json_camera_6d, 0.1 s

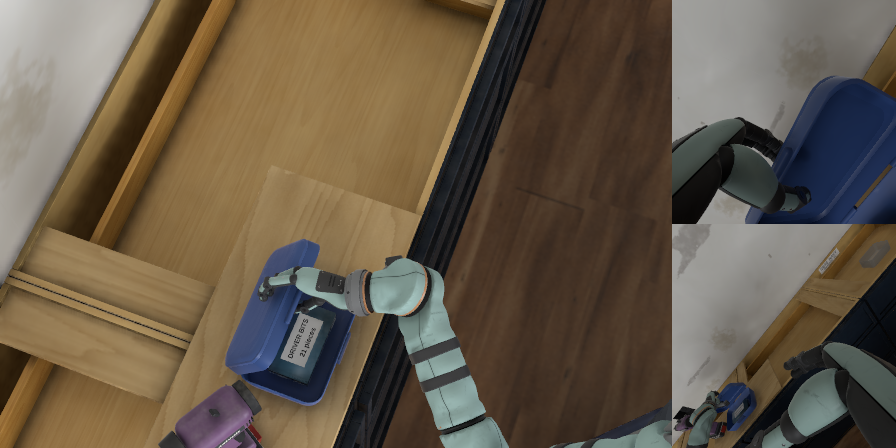R 590 -201 1521, -78 60 -15, -52 -50 69, 81, tips 13 -10 103, 18 89 104, 3 90 105. L -73 114 1637, -58 45 68, 80 49 35, 37, tips 13 -20 105, 17 -66 106, 3 -73 105. Camera 1836, -2 -40 -91
{"right": {"position": [0.590, -0.201, 1.521], "rotation": [-0.343, -0.620, -0.705, -0.517, -0.502, 0.693], "gripper": 0.081, "thumb": [0.013, -0.010, 0.103], "index": [0.018, 0.089, 0.104], "middle": [0.003, 0.090, 0.105]}, "left": {"position": [-0.073, 0.114, 1.637], "rotation": [0.173, -0.749, 0.639, 0.798, 0.487, 0.355], "gripper": 0.037, "thumb": [0.013, -0.020, 0.105], "index": [0.017, -0.066, 0.106], "middle": [0.003, -0.073, 0.105]}}

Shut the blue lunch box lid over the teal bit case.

{"right": {"position": [0.590, -0.200, 1.521], "rotation": [-0.342, -0.620, -0.706, -0.517, -0.503, 0.692], "gripper": 0.081, "thumb": [0.013, -0.010, 0.103], "index": [0.018, 0.089, 0.104], "middle": [0.003, 0.090, 0.105]}, "left": {"position": [-0.048, 0.130, 1.648], "rotation": [0.193, -0.788, 0.585, 0.761, 0.497, 0.418], "gripper": 0.062, "thumb": [0.013, -0.001, 0.105], "index": [0.018, -0.077, 0.105], "middle": [0.003, -0.078, 0.105]}}
